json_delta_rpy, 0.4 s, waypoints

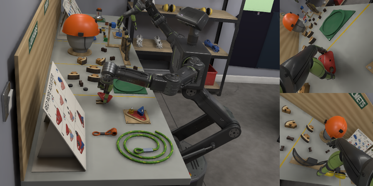R 396 -304 1080, 0 1 -100, 100 -9 0, 96, tips 15 -12 123, 21 106 124, 4 106 125, -13 107 122, -28 104 102. L 522 355 884, 13 -2 -99, 7 100 -1, 87, tips 15 2 125, 24 -99 126, 6 -101 125, -10 -41 56, -22 -41 51. Base. Camera 569 1849 1659, -13 -89 -44, -99 9 12

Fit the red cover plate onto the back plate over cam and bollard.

{"right": {"position": {"x": 0.4, "y": -0.7, "z": -0.4}, "thumb": {"thumb_x": -0.1, "thumb_y": 0.0, "thumb_z": 0.0}}, "left": {"position": {"x": 1.3, "y": -0.6, "z": 17.3}, "rotation": {"roll": -0.8, "pitch": 7.1, "yaw": -0.1}, "grip": 0.75, "thumb": {"thumb_x": 0.8, "thumb_y": -27.2, "thumb_z": 0.5}, "index": {"index_x": -1.3, "index_y": 10.9, "index_z": 2.8}, "middle": {"middle_x": -0.1, "middle_y": 15.7, "middle_z": 0.2}, "ring": {"ring_x": 0.1, "ring_y": -1.5, "ring_z": -0.5}, "little": {"little_x": 0.5, "little_y": 0.2, "little_z": -0.1}}, "base": {"forward": 0.2, "left": 0.3, "turn_left": 0.0}}
